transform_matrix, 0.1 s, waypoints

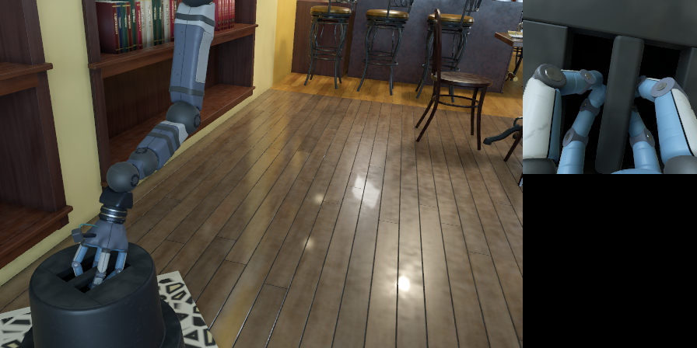R 343 -293 375, 35 -32 -88, -94 -11 -34, 11, tips 0 -21 143, 16 14 143, 4 6 143, -5 -7 142. Base. Camera 1208 -196 1023, -87 28 -41, 29 96 5
matrix: -0.012 -0.936 0.352 0.343 -0.943 -0.106 -0.316 -0.293 0.333 -0.336 -0.881 0.375; gripper: 0.011; thumb: 0.000 -0.021 0.143; index: 0.016 0.014 0.143; middle: 0.004 0.006 0.143; ring: -0.005 -0.007 0.142
base: 0.000 0.000 0.000

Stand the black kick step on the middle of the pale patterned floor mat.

matrix: -0.092 -0.945 0.315 0.343 -0.941 -0.021 -0.338 -0.287 0.326 -0.327 -0.887 0.382; gripper: 0.050; thumb: 0.000 -0.033 0.146; index: 0.034 -0.001 0.146; middle: -0.001 0.036 0.145; ring: -0.029 -0.002 0.146
base: 0.000 -0.001 0.000
